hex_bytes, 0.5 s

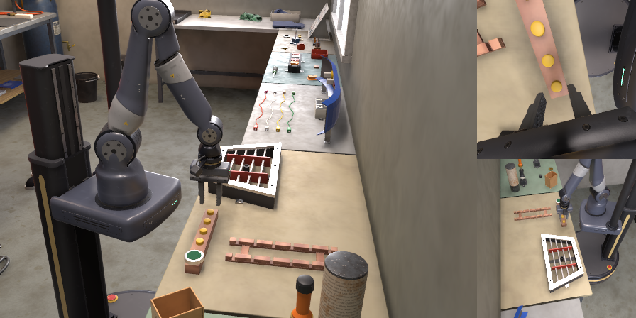R -71 722 1229, -1 100 1, -99 -1 13, 39. Camera 1579, 1 43 90, 100 -2 0

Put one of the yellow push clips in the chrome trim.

801804927800800800A5A
